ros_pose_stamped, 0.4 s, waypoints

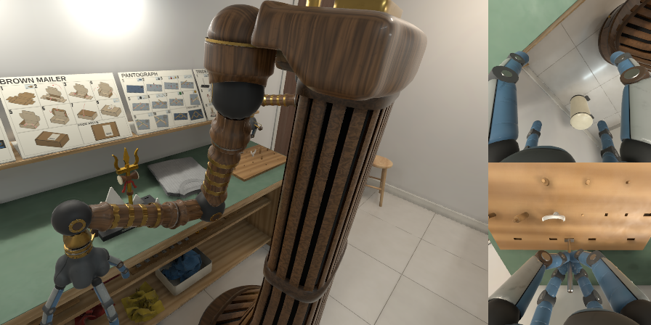R 612 -655 112, 15 -3 -99, 80 58 11, 3, tips 0 -11 179, 11 0 179, 0 12 179, -12 0 179. L 305 548 68, 0 0 -100, 0 -100 0, 195, tips 0 110 179, 110 0 179, 0 -110 179, -110 0 179. Base. Camera -283 774 791, 47 -76 -45, -82 -56 10
right_pose: {position: {x: 0.6124, y: -0.6553, z: 0.1122}, orientation: {x: 0.455, y: 0.887, z: 0.023, w: 0.074}}
right_gripper: {position: 0.0026}
right_thumb: {thumb_x: 0.0000, thumb_y: -0.0105, thumb_z: 0.1787}
right_index: {index_x: 0.0107, index_y: -0.0001, index_z: 0.1787}
right_middle: {middle_x: 0.0000, middle_y: 0.0116, middle_z: 0.1790}
right_ring: {ring_x: -0.0117, ring_y: 0.0002, ring_z: 0.1786}
left_pose: {position: {x: 0.3055, y: 0.5476, z: 0.0679}, orientation: {x: -1.000, y: 0.000, z: 0.001, w: 0.001}}
left_gripper: {position: 0.1954}
left_thumb: {thumb_x: 0.0000, thumb_y: 0.1097, thumb_z: 0.1789}
left_index: {index_x: 0.1098, index_y: 0.0000, index_z: 0.1788}
left_middle: {middle_x: 0.0000, middle_y: -0.1098, middle_z: 0.1788}
left_ring: {ring_x: -0.1098, ring_y: 0.0000, ring_z: 0.1788}
base: {forward: 0.0000, left: 0.0000, turn_left: 0.000}

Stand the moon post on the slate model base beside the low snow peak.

right_pose: {position: {x: 0.6129, y: -0.6494, z: 0.1253}, orientation: {x: 0.455, y: 0.887, z: 0.023, w: 0.075}}
right_gripper: {position: 0.0000}
right_thumb: {thumb_x: 0.0000, thumb_y: 0.0000, thumb_z: 0.1723}
right_index: {index_x: -0.0044, index_y: -0.0001, index_z: 0.1697}
right_middle: {middle_x: -0.0001, middle_y: -0.0049, middle_z: 0.1684}
right_ring: {ring_x: 0.0039, ring_y: 0.0002, ring_z: 0.1697}
left_pose: {position: {x: 0.3054, y: 0.5476, z: 0.0680}, orientation: {x: -1.000, y: 0.000, z: 0.001, w: 0.001}}
base: {forward: 0.0000, left: -0.0001, turn_left: 0.000}
